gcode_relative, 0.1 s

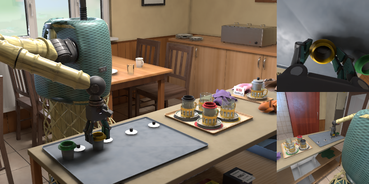R 600 -410 59, 0 0 -100, -17 -99 0, 72. Base. Camera 1636 -1311 669, -63 72 -29, 75 66 -1

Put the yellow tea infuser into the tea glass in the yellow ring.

G91 G1 X-0.4 Y0.3 Z-0.4 A0.0 B0.0 C0.0 S68.1
